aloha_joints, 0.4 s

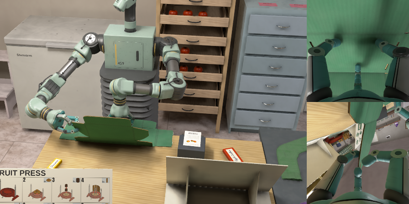R joints 54 32 -32 66 -84 72 58, 675 -150 924, 38 91 -16, -49 34 80, 10, tips 0 -2 147, 17 9 108, -16 10 108. L joints 79 14 -78 92 -144 123 153, 502 15 817, 2 -1 -100, -50 87 -2, 94, tips 0 55 147, 48 -27 147, -47 -27 146. Torso joints 248. Base. Camera 2087 317 1938, -85 -7 -51, -10 100 2
[1.383, 0.247, -1.354, 1.598, -2.507, 2.139, 2.668, 0.66, 0.000, 0.055, 0.147, 0.048, -0.027, 0.147, -0.047, -0.027, 0.146, 0.942, 0.563, -0.555, 1.152, -1.465, 1.250, 1.012, 0.07, 0.000, -0.002, 0.147, 0.017, 0.009, 0.108, -0.016, 0.010, 0.108, 0.248, 0.000, 0.000, 0.000]

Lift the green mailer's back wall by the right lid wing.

[1.370, 0.240, -1.367, 1.574, -2.505, 2.134, 2.656, 0.67, 0.000, 0.055, 0.146, 0.049, -0.028, 0.147, -0.047, -0.029, 0.148, 0.813, 0.683, -0.496, 1.434, -1.354, 1.317, 1.037, 0.08, 0.000, 0.004, 0.144, 0.017, 0.009, 0.108, -0.016, 0.010, 0.108, 0.248, 0.000, 0.000, 0.000]
